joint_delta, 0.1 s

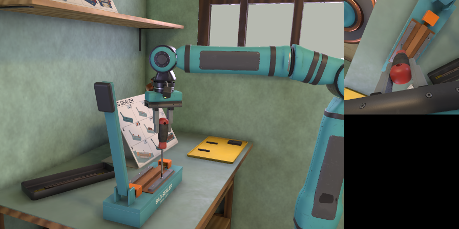R joints -30 -13 103 -1 89 60, 463 232 1043, 1 -1 -100, 49 87 0, 31. Camera -184 1004 1305, 61 -77 -21, -78 -63 3

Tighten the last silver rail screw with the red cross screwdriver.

R503500506504494722491
